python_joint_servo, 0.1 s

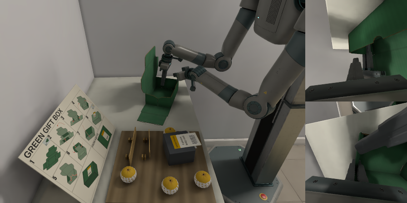R joints 13 -2 7 98 -5 -102 10, 558 -283 40, 13 -4 -99, 31 95 0, 8. L joints 12 2 -53 94 30 -36 -18, 478 -253 116, 36 -83 -43, 91 42 -5, 0. Torso joints 927. Base. Camera 635 897 689, 0 -83 -56, -100 1 -1
right.servo_j([0.225, -0.031, 0.120, 1.703, -0.089, -1.787, 0.176])
right.gripper.move(0.008)
left.servo_j([0.207, 0.038, -0.921, 1.636, 0.524, -0.636, -0.318])
left.gripper.move(0.000)
torso.move(0.927)
base.move(0.000, 0.000, 0.000)

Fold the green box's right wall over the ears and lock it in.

right.servo_j([0.225, -0.031, 0.121, 1.691, -0.087, -1.777, 0.176])
left.servo_j([0.217, 0.041, -0.935, 1.588, 0.549, -0.591, -0.338])
